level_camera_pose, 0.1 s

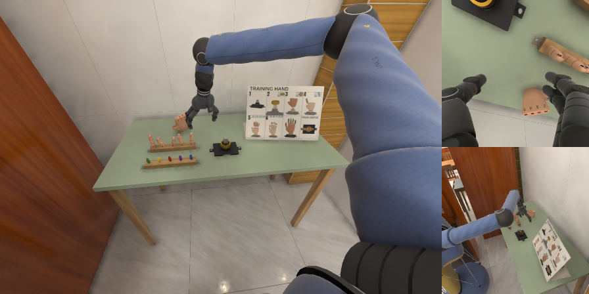R -103 439 750, -13 96 25, -89 -1 -45, 117, tips 0 -71 177, 15 69 178, -15 69 178. Base. Head -18 39. Camera 561, 0 64 77, 100 0 0
R474610438487596525411499455117t500500500i500500500m500500500 B500500500 E500500

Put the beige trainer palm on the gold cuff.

R464608445489598517417500444117 E501500
